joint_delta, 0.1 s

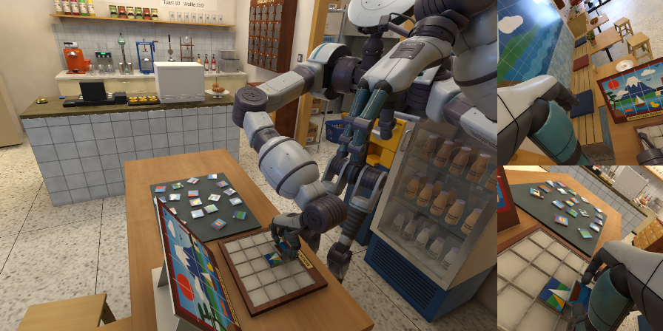R joints 93 0 -111 80 -93 105 7, 574 103 37, 1 -1 -100, -23 -97 1, 22, tips 25 28 134, 25 86 136, 9 55 79. L joints 85 55 -38 114 65 -103 42, 648 305 505, 0 0 -100, -100 0 0, 119, tips 22 14 152, 30 -130 154, 6 -130 154. Torso joints 544. Base. Camera 1091 474 666, -60 -65 -47, -75 66 5

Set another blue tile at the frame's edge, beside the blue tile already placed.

R488488509482516503528485t501514496i502486495m500500500 B500500500
